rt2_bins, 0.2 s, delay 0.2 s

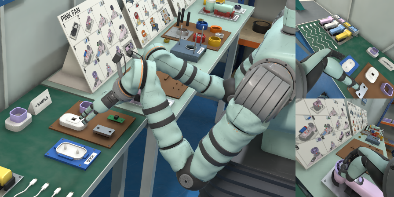R 551 -214 72, 52 12 -84, 18 -98 -3, 0, tips 16 31 90, 16 48 91, 5 36 62. L 485 178 175, 51 -56 -65, -36 -83 43, 81, tips 13 10 103, 18 -89 104, 3 -90 105. Base. Camera -34 1239 897, 29 -82 -50, -92 -38 10

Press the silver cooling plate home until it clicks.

0 128 128 128 128 128 128 254 128 130 127 129 126 127 128 128 127 128 128 128 128 128 128 0 128 128 128 128 128 128 128 128 128 128 128 128
